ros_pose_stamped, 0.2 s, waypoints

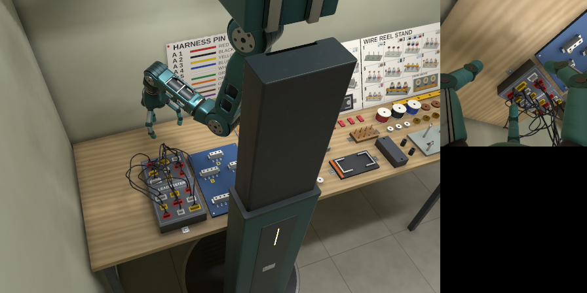R 373 192 915, -23 -7 -97, -93 -27 24, 110, tips 0 -64 153, 55 31 152, -54 31 152. Base. Camera -630 386 1924, 61 -26 -75, -38 -93 2
pose: {position: {x: 0.3730, y: 0.1918, z: 0.9146}, orientation: {x: 0.793, y: -0.597, z: -0.073, w: 0.098}}
gripper: {position: 0.1096}
thumb: {thumb_x: 0.0000, thumb_y: -0.0637, thumb_z: 0.1527}
index: {index_x: 0.0546, index_y: 0.0315, index_z: 0.1522}
middle: {middle_x: -0.0541, middle_y: 0.0313, middle_z: 0.1523}
base: {forward: 0.0000, left: 0.0000, turn_left: 0.000}

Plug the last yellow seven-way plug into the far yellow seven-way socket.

finished: true
